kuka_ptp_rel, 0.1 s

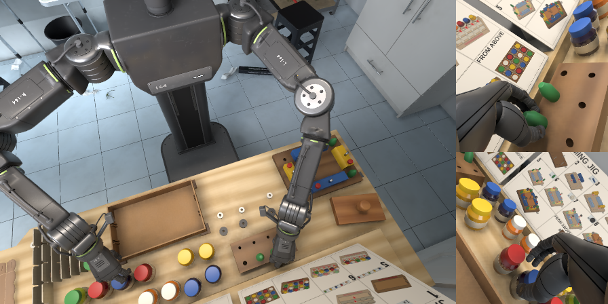R joints 79 69 -103 99 66 -32 26, 540 -330 74, 0 1 -100, 96 28 1, 34, tips 12 16 104, 20 62 105, 5 63 105, -9 34 56, -18 33 50. L joints 86 21 -124 61 93 -20 17, 658 111 26, 0 1 -100, -86 51 0, 17, tips 13 -24 104, 20 -53 105, 5 -54 105, -8 -34 54, -18 -33 49. Torso joints 676. Base. Camera 658 -36 845, -42 14 -90, 34 94 -1

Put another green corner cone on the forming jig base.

R: GRIP(34.7)
L: PTP_REL {A1 0.12, A2 0.04, A3 -0.08, A4 0.18, A5 -0.13, A6 0.01, A7 0.22}
L: GRIP(2.3)
L: SET_index({index_x 0.1, index_y 1.4, index_z -0.2})
